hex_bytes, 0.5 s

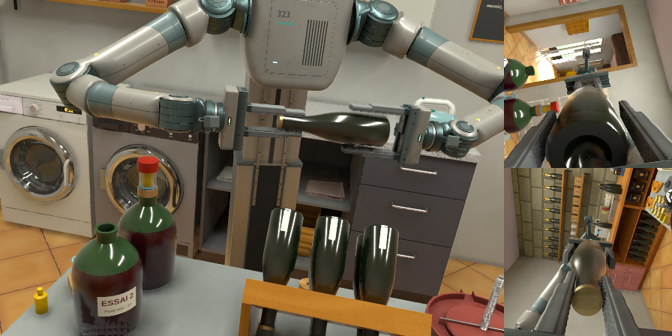R 124 265 954, 99 3 14, -3 100 0, 33. L 248 270 968, -99 -4 -12, 3 -100 4, 85. Base. Camera 744, 3 37 93, 100 -9 0

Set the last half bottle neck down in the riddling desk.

800800800800800800FF08088027FD800800800A66800800800
